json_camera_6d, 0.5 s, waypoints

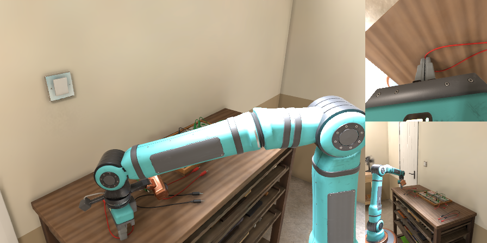R -173 327 789, 1 91 41, -50 -35 79, 1. Base. Camera 632, -1 -91 -41
{"arm": {"position": [-0.173, 0.327, 0.789], "rotation": [-0.869, 0.213, -0.447, -0.495, -0.352, 0.794], "gripper": 0.001}, "base": [0.000, 0.000, 0.000]}

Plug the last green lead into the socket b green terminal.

{"arm": {"position": [-0.170, 0.331, 0.779], "rotation": [-0.739, 0.286, -0.611, -0.674, -0.295, 0.677], "gripper": 0.000}, "base": [0.000, 0.000, 0.000]}
